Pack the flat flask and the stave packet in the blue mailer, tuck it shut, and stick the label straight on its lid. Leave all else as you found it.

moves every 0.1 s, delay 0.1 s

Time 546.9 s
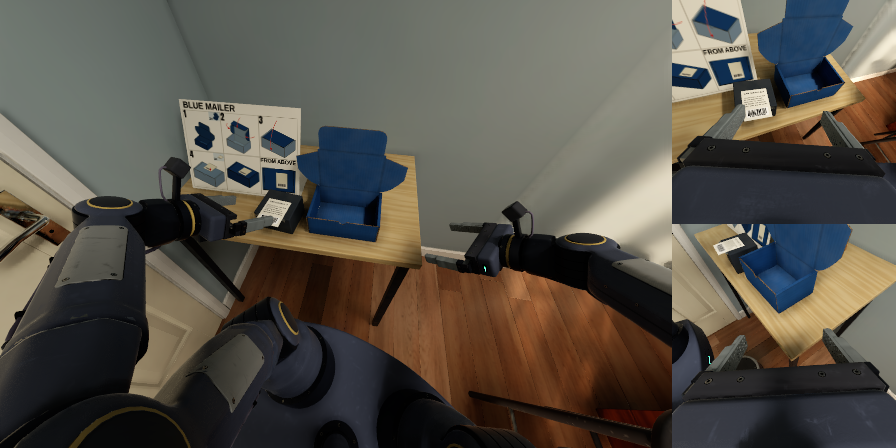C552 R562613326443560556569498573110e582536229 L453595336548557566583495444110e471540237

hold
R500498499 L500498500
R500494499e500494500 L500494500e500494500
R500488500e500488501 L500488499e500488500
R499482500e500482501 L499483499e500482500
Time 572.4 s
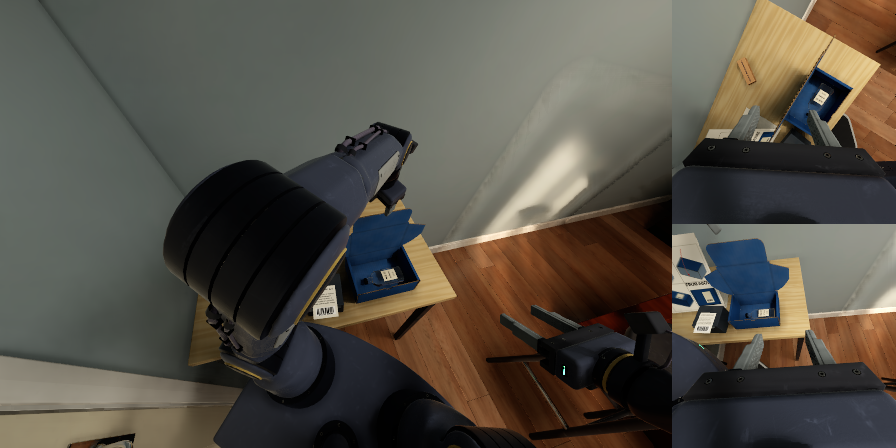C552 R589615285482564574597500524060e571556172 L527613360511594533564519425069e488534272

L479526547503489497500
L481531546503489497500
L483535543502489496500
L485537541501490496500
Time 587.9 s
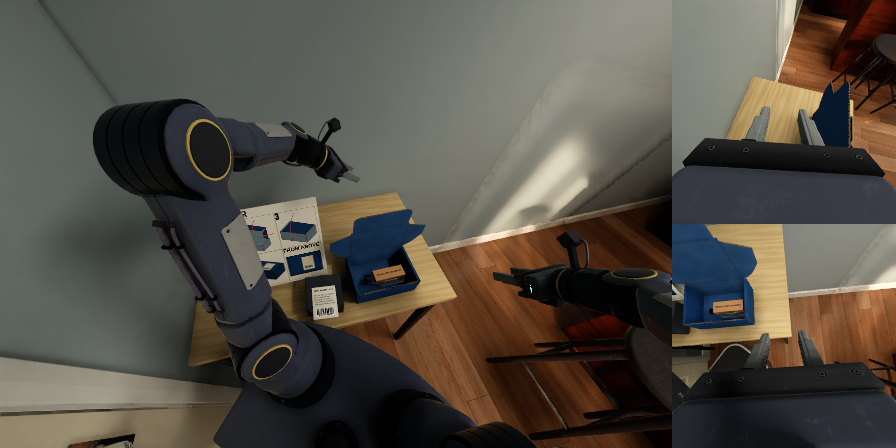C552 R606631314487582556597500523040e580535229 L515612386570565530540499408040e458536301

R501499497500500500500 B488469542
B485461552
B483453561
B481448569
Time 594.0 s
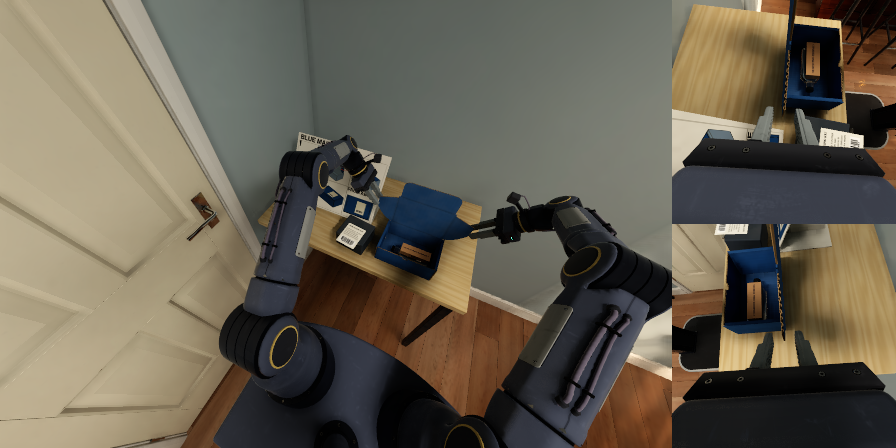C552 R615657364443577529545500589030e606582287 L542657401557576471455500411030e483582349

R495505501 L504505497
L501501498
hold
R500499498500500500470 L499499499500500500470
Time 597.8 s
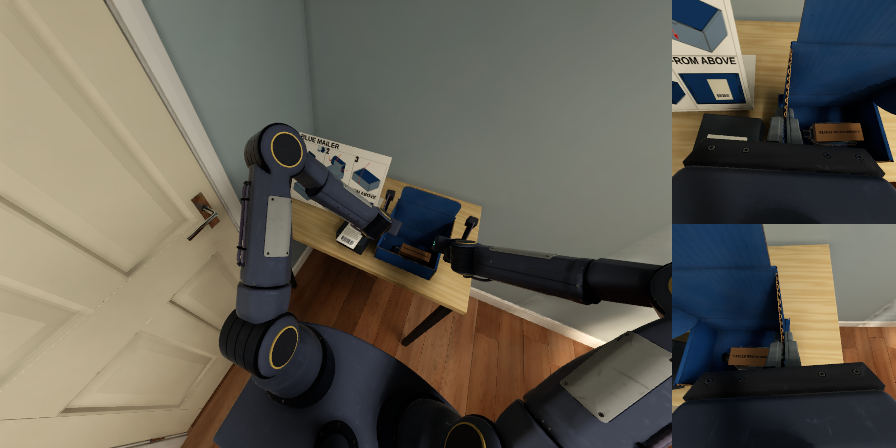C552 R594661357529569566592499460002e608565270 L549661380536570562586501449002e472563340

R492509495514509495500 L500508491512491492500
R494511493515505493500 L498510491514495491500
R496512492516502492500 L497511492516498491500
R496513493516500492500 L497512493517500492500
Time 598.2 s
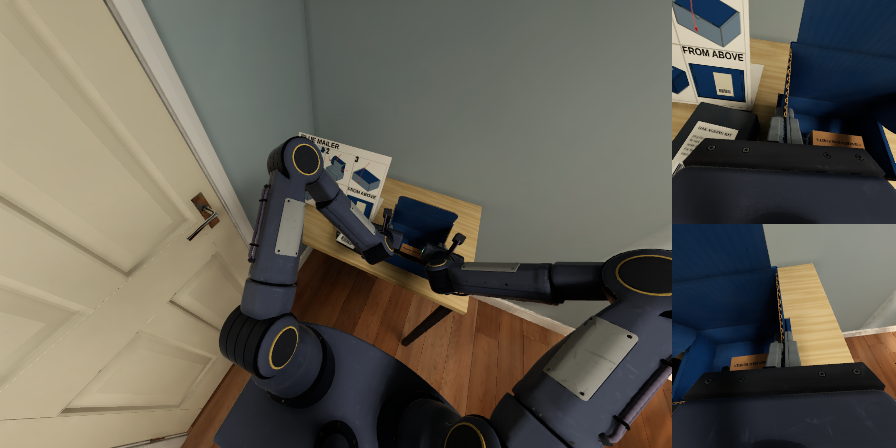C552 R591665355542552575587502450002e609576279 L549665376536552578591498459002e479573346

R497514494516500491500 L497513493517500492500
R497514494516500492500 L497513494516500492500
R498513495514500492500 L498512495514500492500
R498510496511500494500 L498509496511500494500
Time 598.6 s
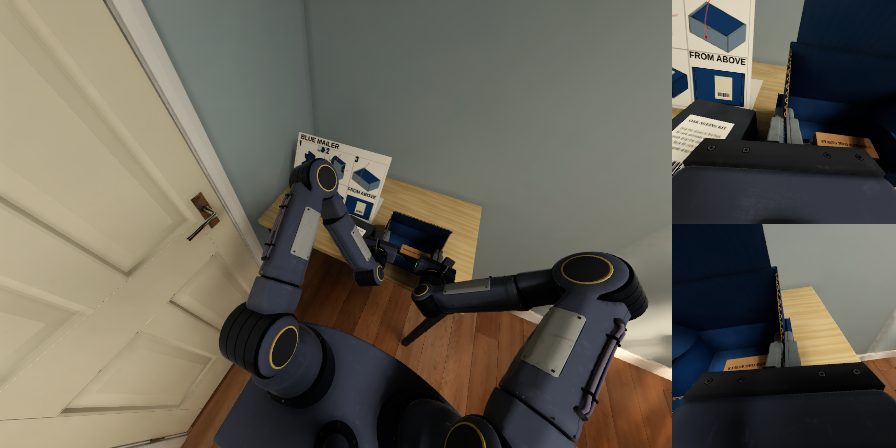C552 R589670353547527584587503450002e610592288 L548671374541527587591497458002e487589351

R498506497507500496520 L499505497507500497500
R499503498 L499501498503500499500
hold
L500499499500500500500
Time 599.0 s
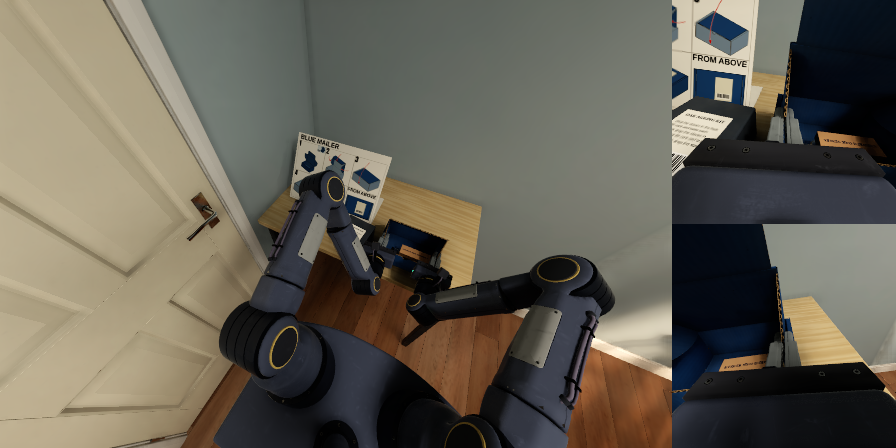C552 R589672352548517586587504450002e608601292 L547673373542517589591497458002e491598353

hold
hold
hold
hold
R496498491
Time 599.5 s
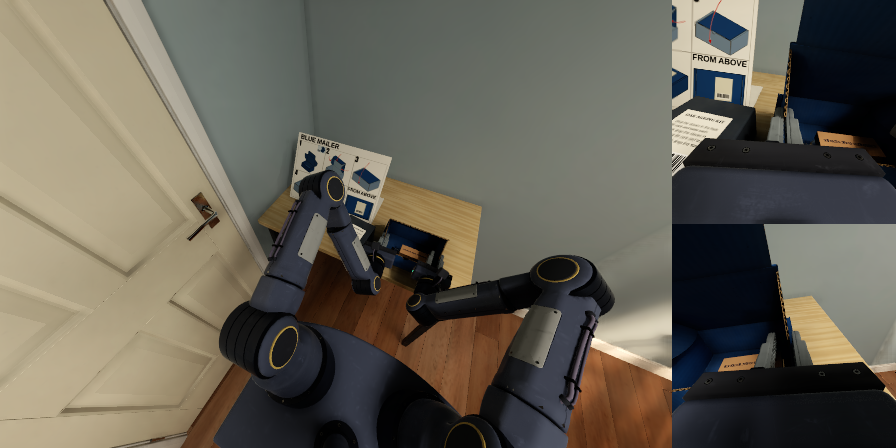C552 R589673352548518586587504451022e609602292 L547673373542518589591497458002e491598353

R491496483500499499500
R487493476499497499500
R485490474496495499500e499487498
R488487478492491498500e500473492
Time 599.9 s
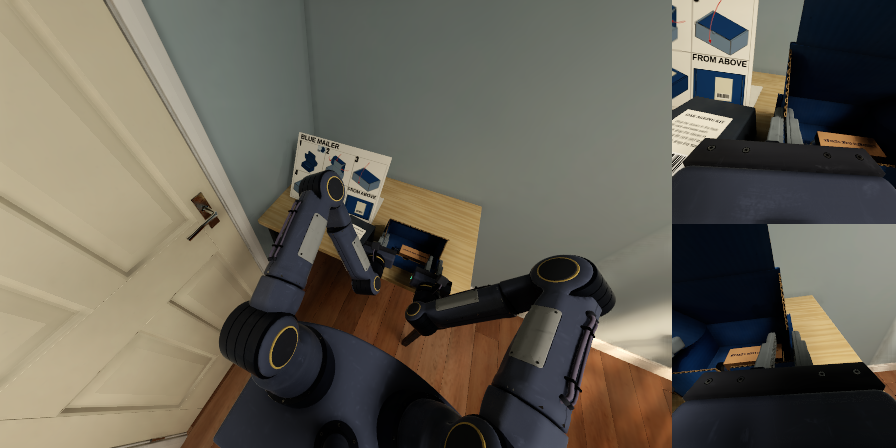C552 R586672346547518587588502452022e609601292 L547673373542518589591497458002e491598353

R493484486490488497540e504460483
R496482491488486497540e504449474
R497480494487486497540
R498478495487485497540
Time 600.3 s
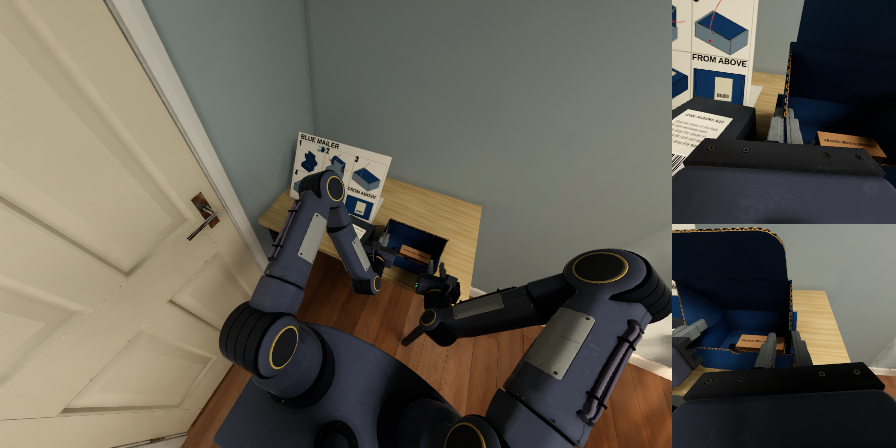C552 R582664339531531590595492470022e609586286 L547673373542518589591497458002e491598353

R498478496487485497540
R499477497487485497532
R498478498487486497500
R499478499487486497500
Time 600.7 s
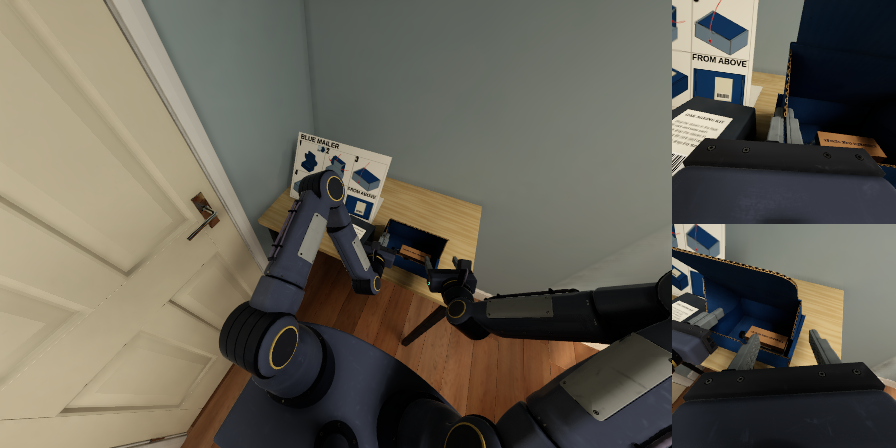C552 R582655338514546587599484493074e607562268 L547672373542518589591497458002e491598353

R498477500487485497500
R498477500487485497500
R498476501486485497500
R498476502487485497500
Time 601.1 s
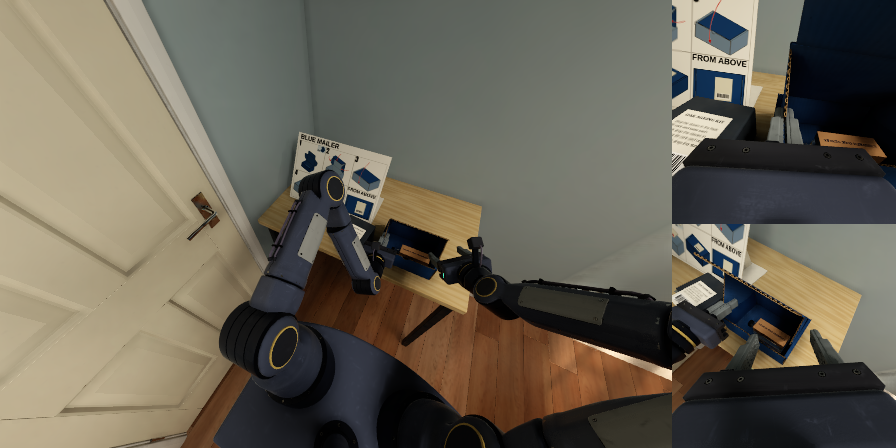C552 R581645339499562579597480517074e600547250 L547672373542518589591497458002e491598353

R498476504487485497500
R498477506487485497500
R497476508487485497500
R497478510487485497500e497499509
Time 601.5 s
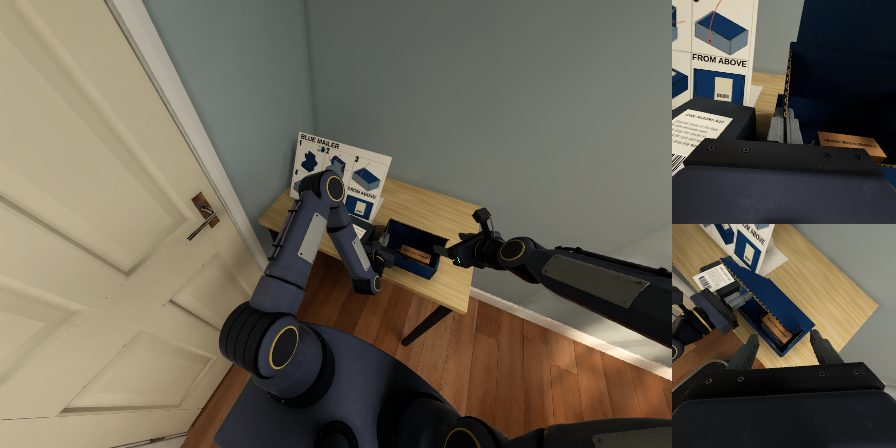C552 R581635341486576564589481541074e592541243 L547672373542518589591497458002e491598353

R496479513487485497500e501503516
R495482517487486497500
R492485521487485497500
R490492524487485497500
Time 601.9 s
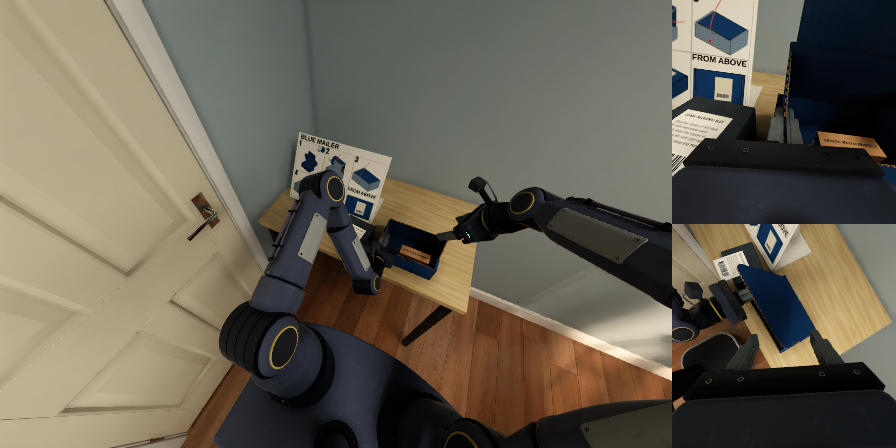C552 R579627348478587545577487562074e591542249 L547673373542518589591497458002e491598353

R488498526487485496500
R486505527488485496500
R485510527488486496500
R485516526488486496500
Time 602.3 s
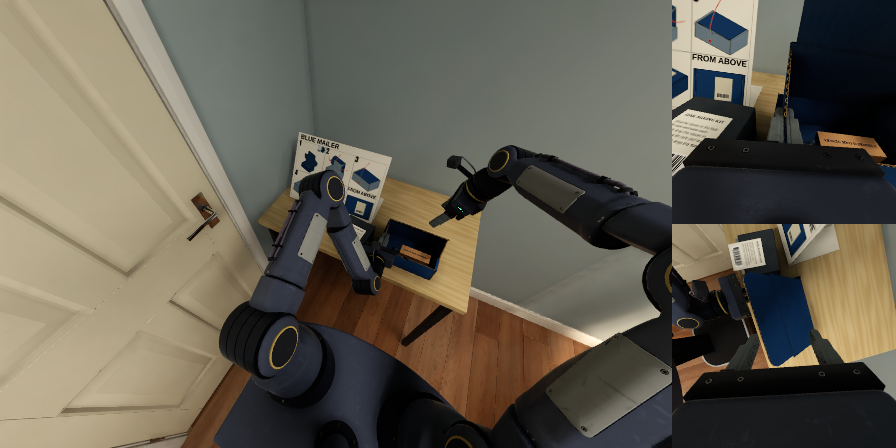C552 R575627358476594525563496578074e589549268 L547673373542518589591497458002e491598353

R484521523489486497500
R486523513492489498500
R488522501495493498500
R490520491
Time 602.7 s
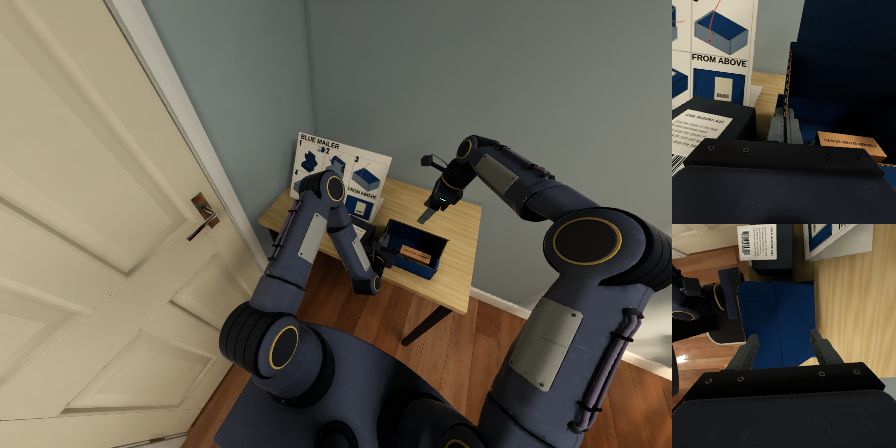C552 R568636367477597504546508588074e584562287 L547673373542518589591497458002e491598352

R491519486
R494520485500500500500
R495522488
R497525492 L500499500
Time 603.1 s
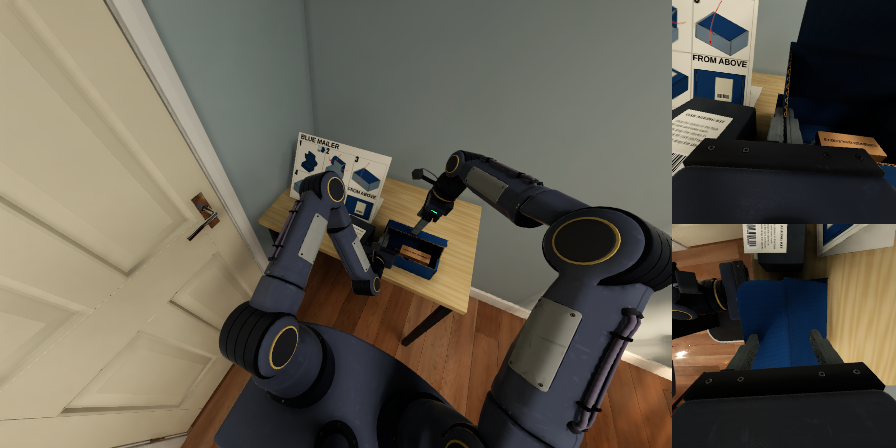C552 R565644362478597502545508589074e584561287 L547673373542517589591497458002e492599353

R499526496
R501526501
R504526504501500499490e505515510
R504519506505500497500
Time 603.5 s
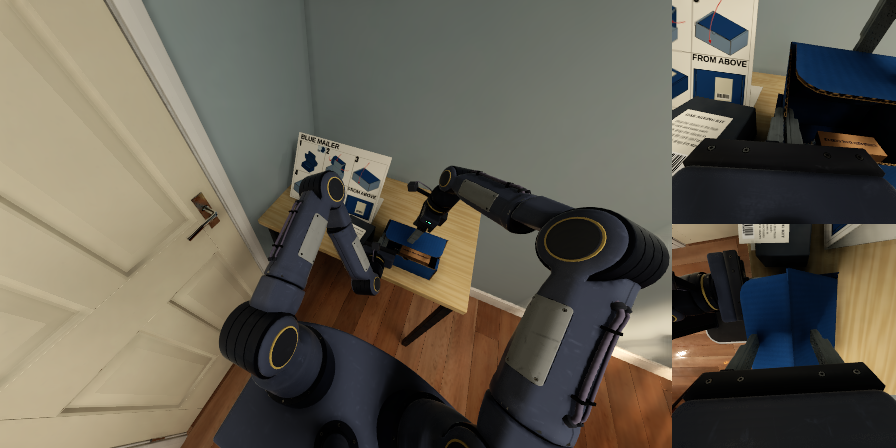C552 R565655362478597502545509589074e584564289 L547673373542518589591497458002e492599353

R504513506510500495482
R503508505515500493500
R503505504516500492478
R502503502512500494500
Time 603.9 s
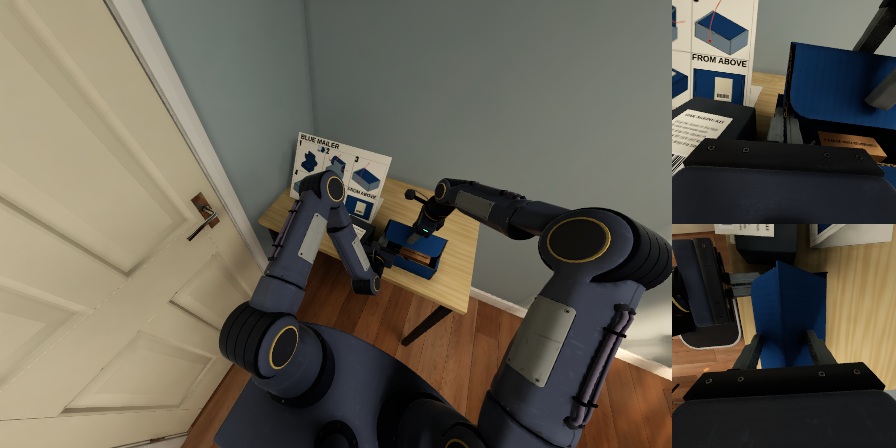C552 R566660365485597517545492589056e585563288 L547673373542518589591497458002e491598353

R501502501508500496497
hold
hold
hold
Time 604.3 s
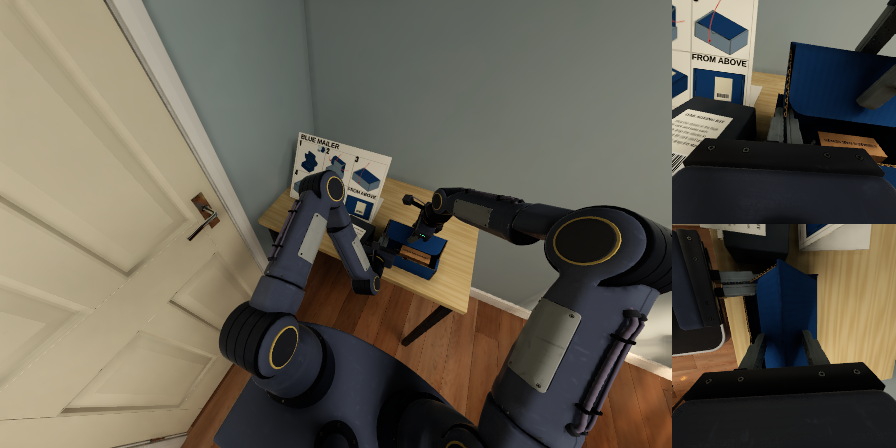C552 R567660365490596526544481588051e583560286 L547673373542518589591497458002e491598353

L500499499501500500520
hold
hold
L500499499
hold
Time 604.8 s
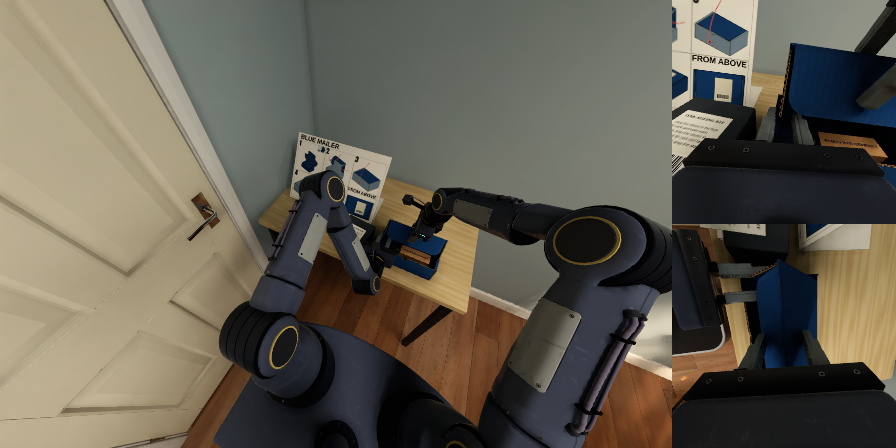C552 R567660365490596526544481588051e583560286 L547673373542517589591497458022e491598353

hold
L498499496
L496498491
L493497485
L490496480
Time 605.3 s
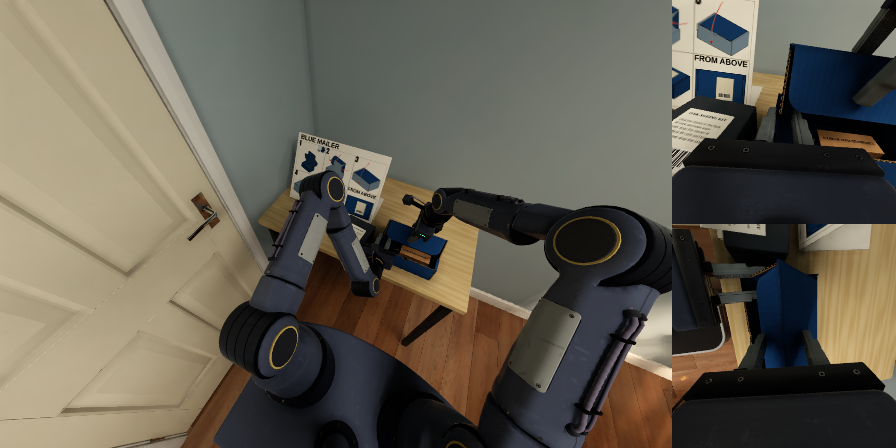C552 R567660365490596526544481588051e583560286 L547672372542517589591497458022e492599353

L485496482
L478496491
R500502499502501499500 L472497500e486495503
R500505498505501497500 L469498505e483493503
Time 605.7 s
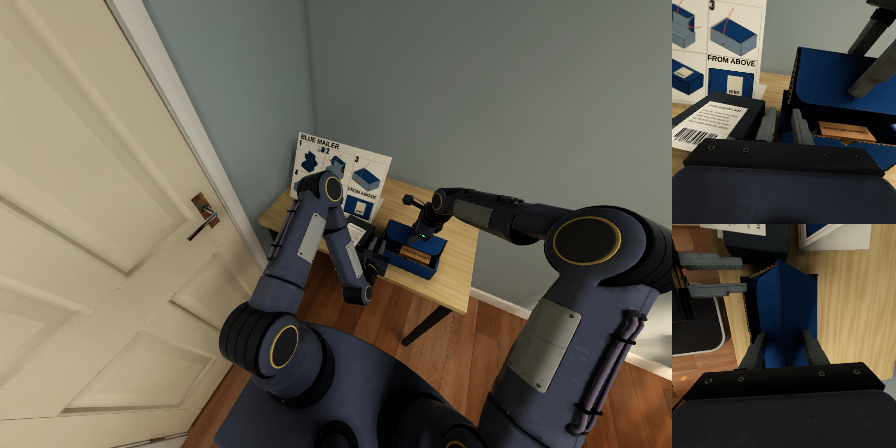C552 R567660365490596526544481588051e583560286 L539671366542517589591497458022e490599353

R499509495509501495503 L473498506e480495504
R499514493513501493500 L480498505e481498504
R498517492515500492500 L489499502e487501503
R497518491517500492500
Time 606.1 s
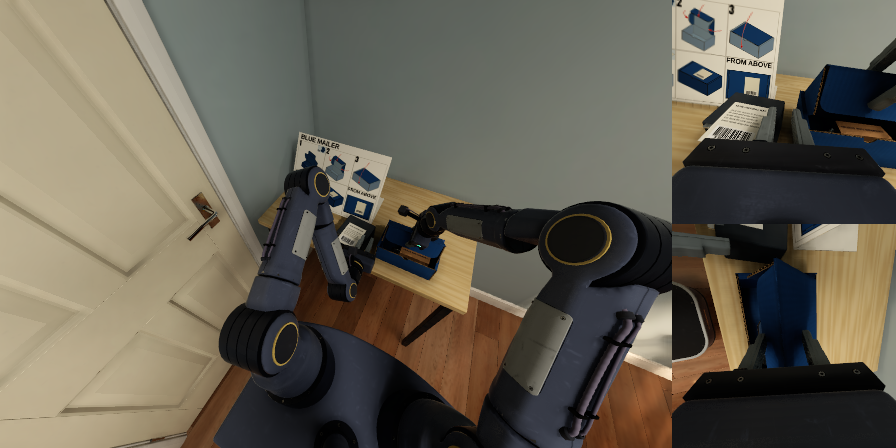C552 R566665364498592540543465583051e578556285 L529670368542517589591497458022e483597355

R497517492516500492500
R497514493513500493497
R498509495506501497505
R499504496496501502500 L500499499
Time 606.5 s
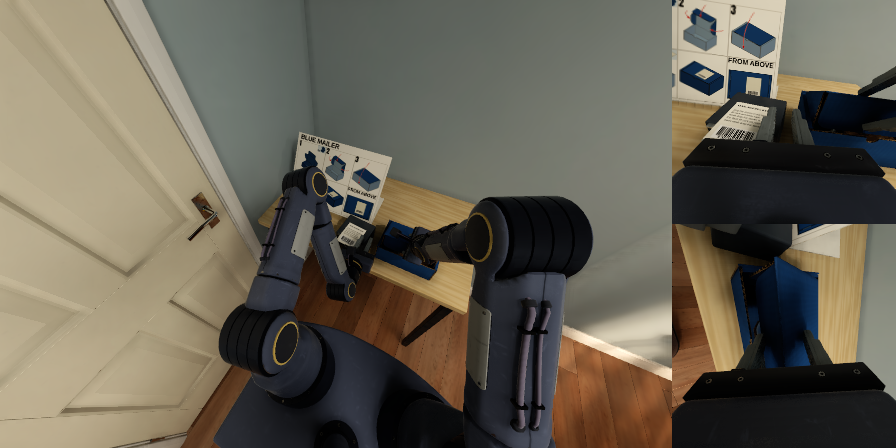C552 R565671361506581558538444574055e554555288 L529670368542517589591497458022e481597355

R499501496488500506500
R500498496484500508500
R500497496483500509513
R500496497483500509500
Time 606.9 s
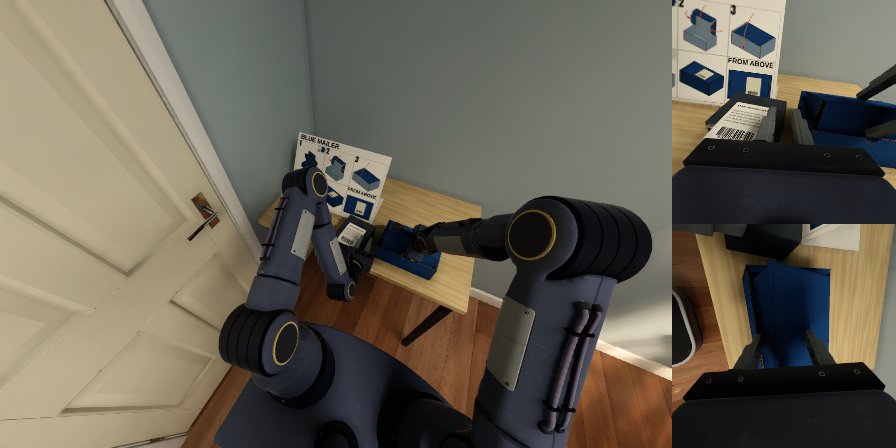C552 R564671359500590544542461582066e567556287 L528670368542517589591497458022e481597355

R498496496483500509500
R498497496483500509500
R497499495483500509500e524523509
R497502495483500509500e518525512
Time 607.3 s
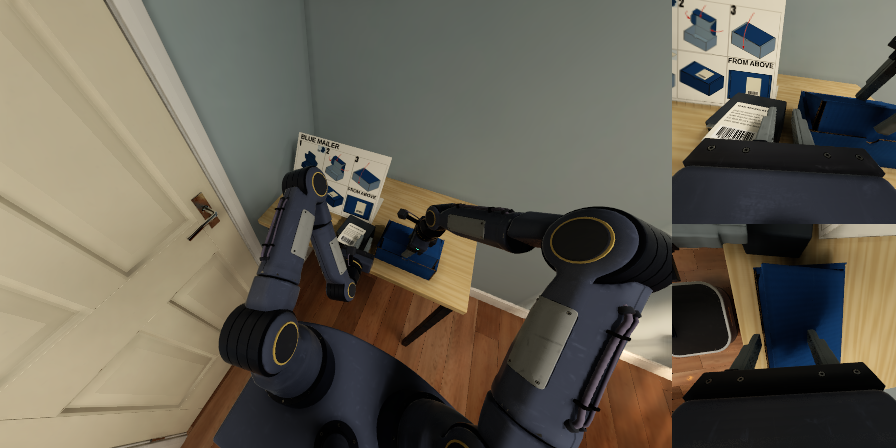C552 R564670359489597523546484588066e584562287 L528670368542517589591497458022e481597355

R498506495485500508504
R497512494489500506500
R497516494494500504500
R498516496
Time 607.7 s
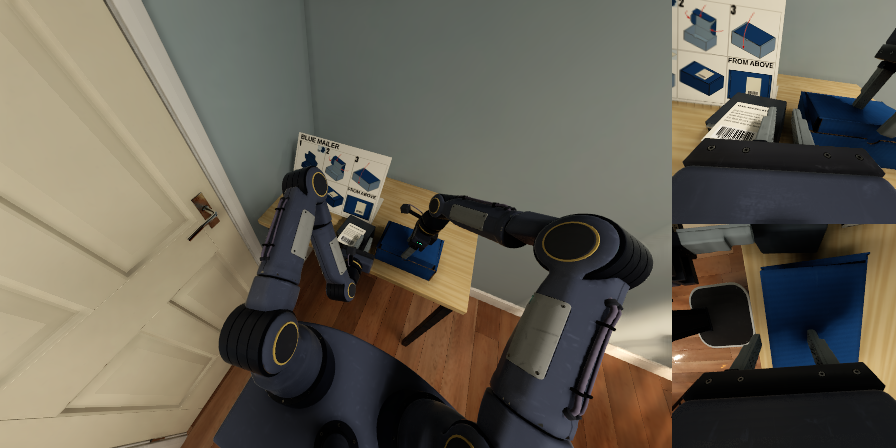C552 R563673357478597502546508588066e589570291 L528671368542517589591497458022e481597355

R499512498
hold
R500500499
R500494499
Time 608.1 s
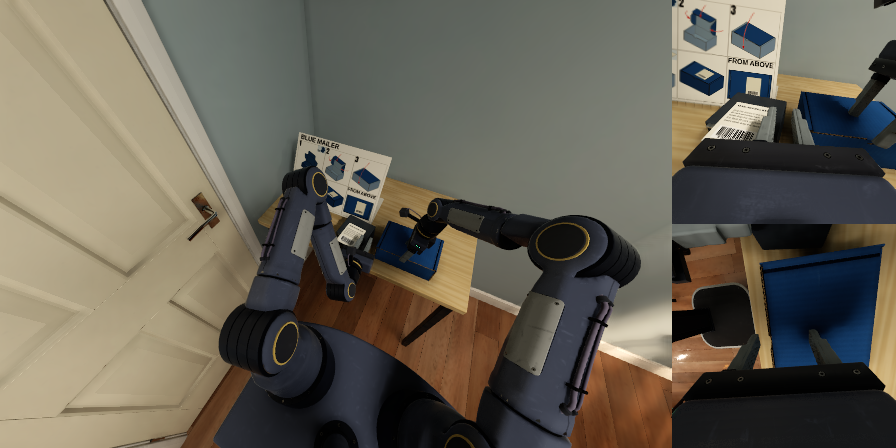C552 R562676356477597501546510588070e590573293 L528671368542517589591497458022e481597355

R500484499
R500473499
R500468499
R499467499
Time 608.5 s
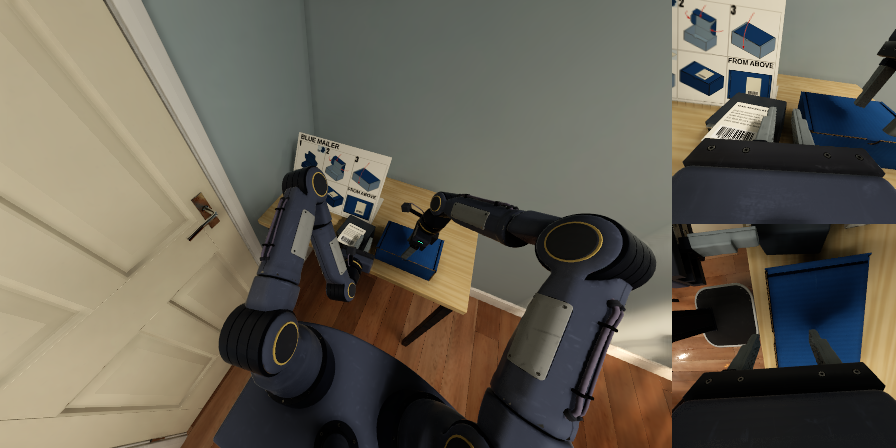C552 R563670356477597501546510588070e589570291 L528670368542517589591497458022e481597355

R499473499
R500481499
R500490499
hold
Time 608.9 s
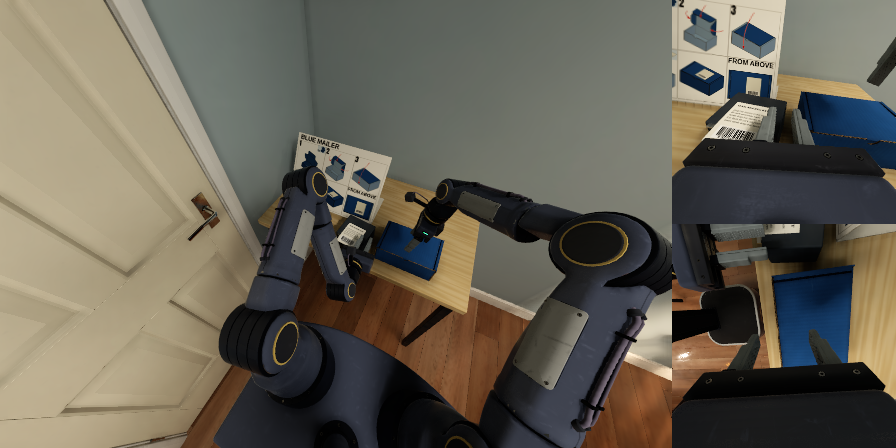C552 R563659356477597501546510588070e588565287 L528670368542517589591497458022e481597355

hold
R500499499
hold
L499498500501501501500
L497495502501503503500
L495490505503507506503
